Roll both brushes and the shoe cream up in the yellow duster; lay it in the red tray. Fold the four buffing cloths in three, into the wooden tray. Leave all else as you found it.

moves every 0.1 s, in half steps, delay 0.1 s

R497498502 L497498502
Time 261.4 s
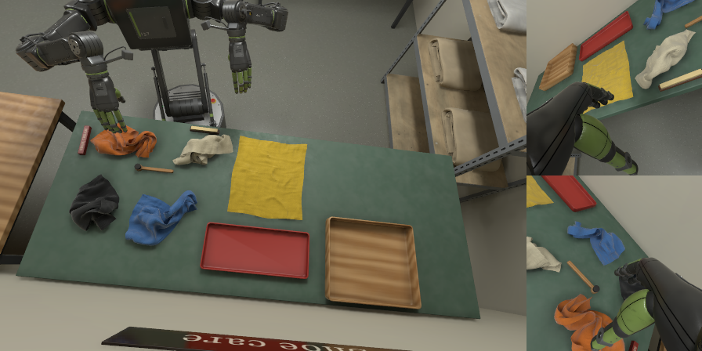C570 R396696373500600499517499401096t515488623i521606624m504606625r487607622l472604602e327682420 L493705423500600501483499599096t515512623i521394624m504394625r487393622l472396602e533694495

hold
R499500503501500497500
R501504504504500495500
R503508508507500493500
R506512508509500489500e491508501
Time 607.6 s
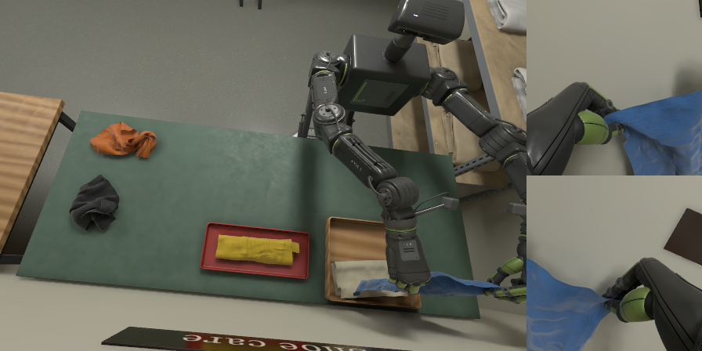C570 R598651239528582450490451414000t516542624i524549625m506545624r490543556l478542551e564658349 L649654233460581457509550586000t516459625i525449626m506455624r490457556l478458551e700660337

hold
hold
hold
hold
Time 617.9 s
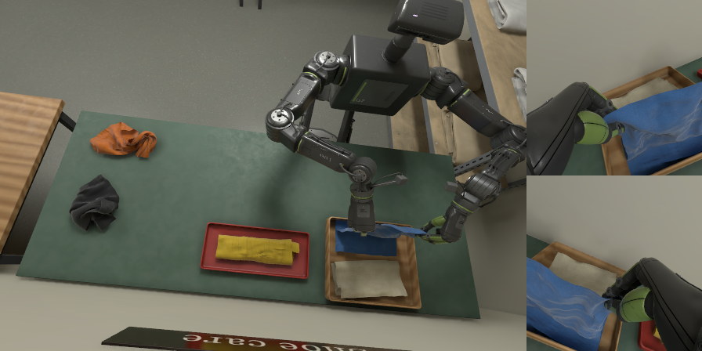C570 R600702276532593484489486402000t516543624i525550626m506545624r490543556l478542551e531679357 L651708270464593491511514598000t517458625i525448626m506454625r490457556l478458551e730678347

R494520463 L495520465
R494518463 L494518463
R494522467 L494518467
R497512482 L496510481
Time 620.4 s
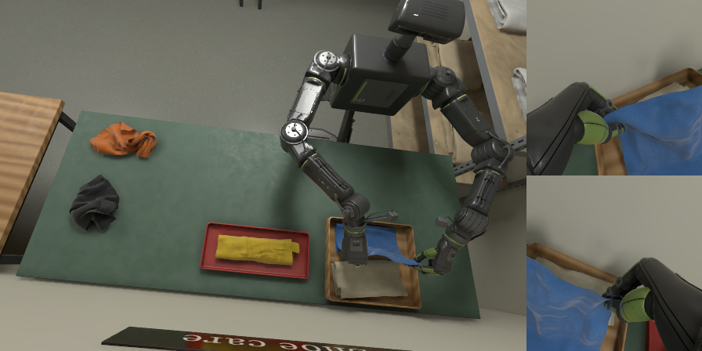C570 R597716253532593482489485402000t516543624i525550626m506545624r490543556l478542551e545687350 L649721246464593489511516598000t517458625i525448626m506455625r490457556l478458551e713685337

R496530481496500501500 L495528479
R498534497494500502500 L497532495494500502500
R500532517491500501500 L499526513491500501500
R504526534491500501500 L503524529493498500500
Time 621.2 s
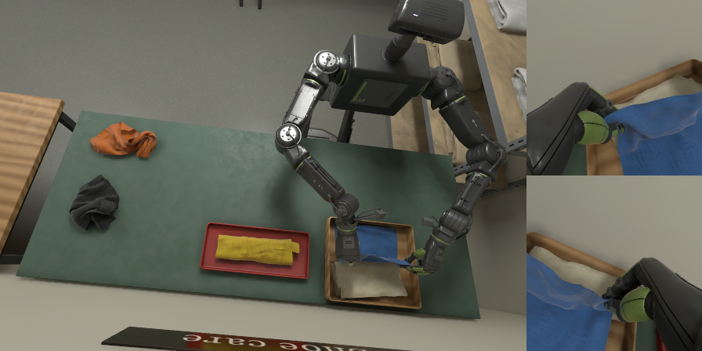C570 R598728257532591474489476404000t516543624i525550626m506545624r490543556l478542551e537695354 L649732249463591481510524596000t517458625i525448626m506455625r490457556l478458551e720692341

R505520543494500502500 L503516537496500501500
R504522544493500500500 L503516537494500502500e526510516
R504522541493500500500 L503516537493500500500
R504520541493500500500 L503516537493500500500
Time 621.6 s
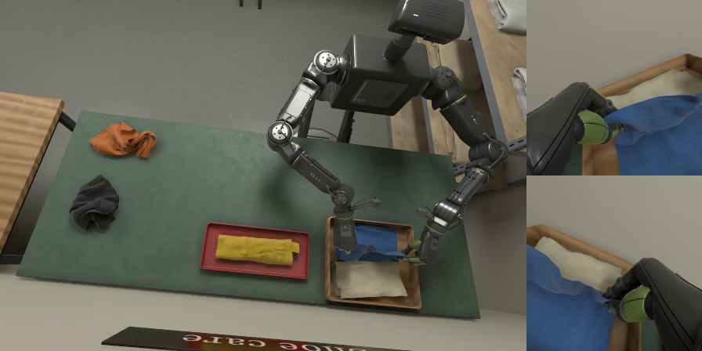C570 R599733266531590469489471405000t516543624i525549626m506545624r490543556l478542551e531700359 L650737257462590477510529595000t517458625i525448626m506455625r490457556l478458551e726695345

R505522543493500500500 L502516535493500500500
R504522541494500502500 L502516535493500500500
R506520537494500502500 L502514535492500503500
R504516534494500502500 L503512532494500502500
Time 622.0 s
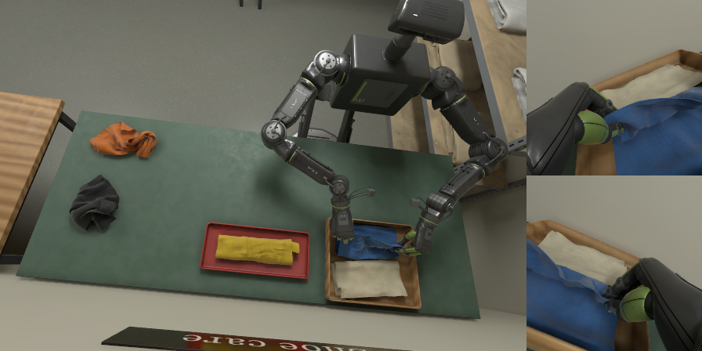C570 R600738275530588464489466407000t516542624i525549625m506545624r490543556l478542551e527706363 L650740264462588472510534593000t517458625i525448626m506455625r490457556l478458551e731700350

R505512528496498501500 L501508526496500501500
R502508520497500499500 L501506519496500501500
R501504512 L500502510
hold
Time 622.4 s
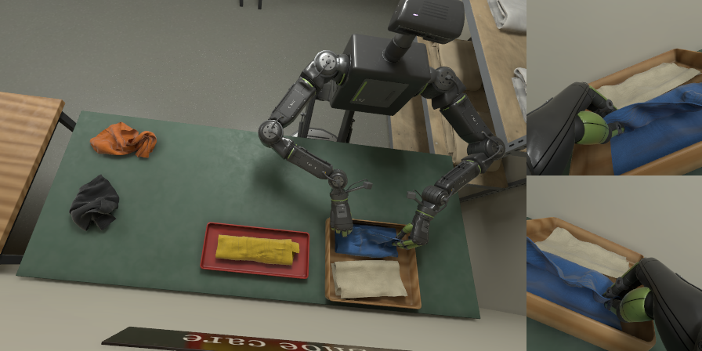C570 R601741280530587462489463408000t516542624i525549625m506545624r490543556l478542551e526709365 L651743269461587469509538592000t517458625i525448626m506455625r490457556l478458551e733703352

hold
hold
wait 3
R499496506491498501500 L501496509493500500500
R498496508482498503500 L504494517484500501500
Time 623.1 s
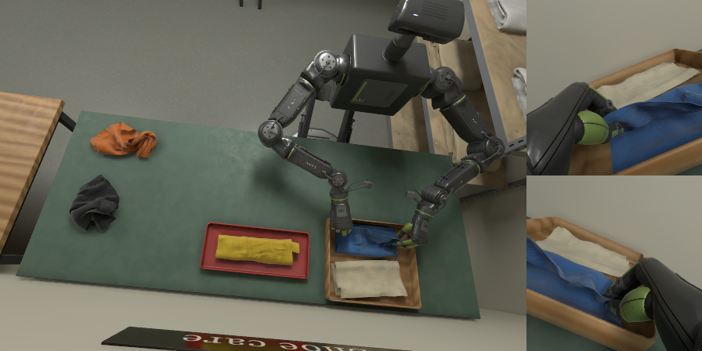C570 R601741280530587461489463408000t516542624i525549625m506545624r490543556l478542551e526709366 L650742269461586468510538592000t517458625i525448626m506455625r490457556l478458551e733704353

R498496511481500501500 L504496519481500501500
R500496510484500501500e497512509 L501496516482500503500
R499498506490500502500 L500496510488500501500
L501498504
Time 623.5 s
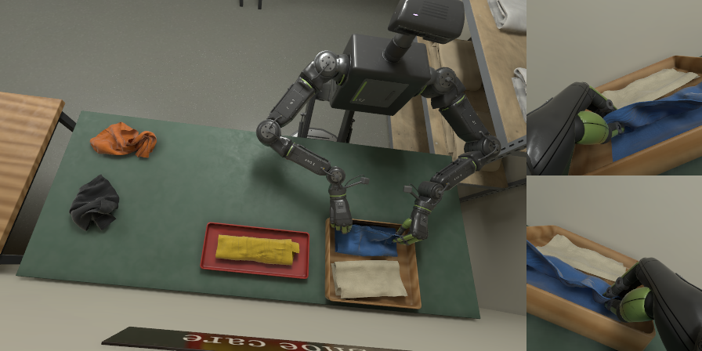C570 R601741281529582451490451413000t516542624i525549625m506545624r490543556l478542551e525712368 L651742272460581458509549586000t517458625i525448626m506455625r490457556l478458551e736709357

hold
hold
hold
R498492504t504538478i493480490m498485490 L501494504t504460477i493520490m497516489
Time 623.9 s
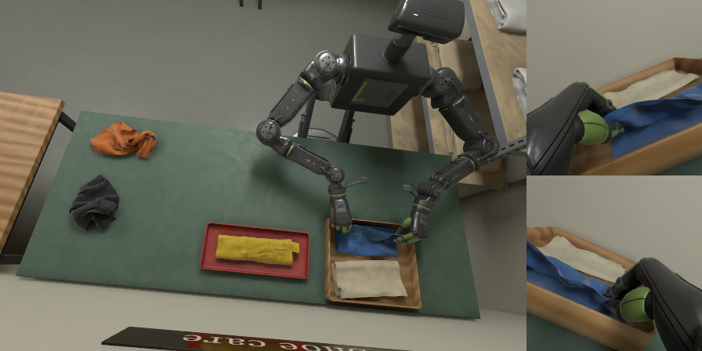C570 R601741281528582450491450414000t516542624i525549625m506545624r490543556l478542551e525712368 L651742272460581457509550586000t517458625i525448626m506455625r490457556l478458551e736709357

R498490504t502525487i496491495m499495495r500499502l500500501 L502490503t502474487i496510495m499505494r500501502l501501502
R495490503t500500497i500507499m501512500r500498506l500499503 L502488503t499501497i499493499m500487500r500502507l501503504
R495490503t499483501i501517501m501521502r500499506l501498508 L502490503t498519500i500483500m500481501l500501505
R496490505t499479501i500518500m502522503r500499504l501498507 L503490505t498523500i500483500m500476502r500501504l500501504
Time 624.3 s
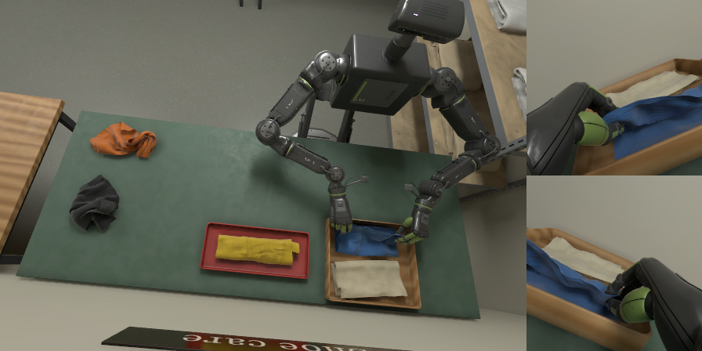C570 R600739281528582450491450414000t516541623i525557625m505554623r490541561l478540555e524711369 L652740272461581457509550586002t516460623i524442625m506444624r490459561l479460555e737708357

R498490504t499480502i499515500m503518502r500500502 L503488505t498521501i499485500m500481501r500500502
R496490505t500491500i499506499m501507500r500500502 L502488503t500508500i499494500m500491500r500500502l500500502
R497490507t500495500i499501500r500500502 L502490503t500501500i499499500m500499500l500500502
R497490507t500497500i500499500m499499500r500500502 L503490505t500498500i500501500r500500502
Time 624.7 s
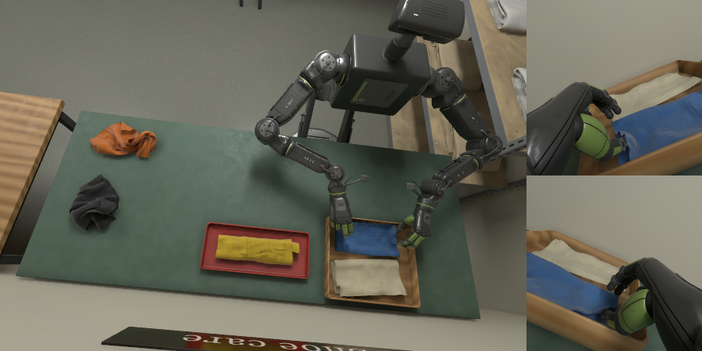C570 R599737282528582450491450414031t515524624i524570625m507570625r490541564l479539559e523711369 L653738273460581457509550586036t515479625i524428626m506428625r490459564l478460557e737707357

R496490505i500499500r500500502 L505490507
R496486512502500499500t499498500 L504486512503500501500r500501501l501500501
R498480521504500499500t499500500r500499501 L505480521504500499500r500501501
R499472530506500498500t500502500 L506472530506500498500e516472506
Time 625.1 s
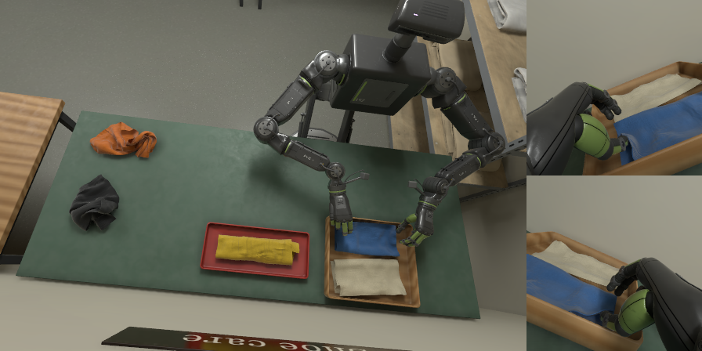C570 R599734285529583451490452413032t515522624i524569625m506569625r490541566l479539559e522709370 L654736275461582458509549587033t515477624i524429626m506429625r490459565l479460559e739705358

R499464534509500499500 L507466534509500499500l500501501e519464506
R499458537513500498500 L508458536513500498500
R498448536516500499500 L508450536516502499500
R497438531520500498500e490444492 L508440533520502498500
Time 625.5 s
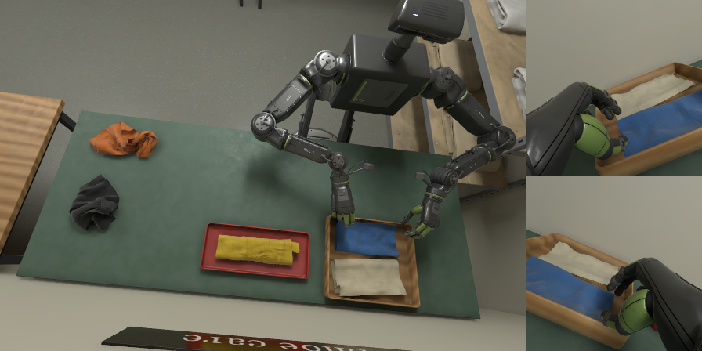C570 R599726293530586459490460409030t515524624i524569625m506569625r490540566l479539559e519703370 L656727283461586466510540591033t515477624i524429626m506429625r490460566l478461560e743696360

R498432526522500497500 L509434528522500497500
R498424518525500497500 L508426519524500496500
R498420511527500496500 L505422511527500496500
R497418499527500496500 L502418499528500498500
